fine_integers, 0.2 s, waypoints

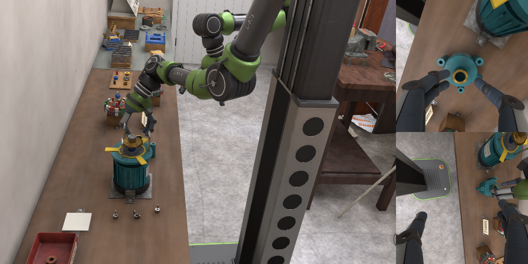R 152 -163 1040, 28 11 -95, 96 -4 28, 126, tips 0 -75 146, 12 74 147, -12 74 147. L 368 -146 902, 0 0 -100, 93 36 0, 44, tips 0 31 145, 12 -30 147, -12 -30 147. Base. Camera 388 1026 1607, -17 -85 -51, -99 14 9
15163,-16289,104007,21444,20845,4308,12610,0,-7487,14558,1152,7368,14672,-1152,7368,14672,36812,-14637,90174,-17778,-25890,-26,4423,0,3129,14524,1151,-2983,14675,-1152,-3025,14683,0,0,0

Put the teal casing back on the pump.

15184,-16293,104004,21443,20845,4314,12610,0,-7483,14560,1152,7361,14675,-1151,7361,14675,36766,-14619,89726,-17775,-25875,-13,4466,0,3152,14514,1151,-3023,14722,-1151,-3064,14679,16,-11,-3
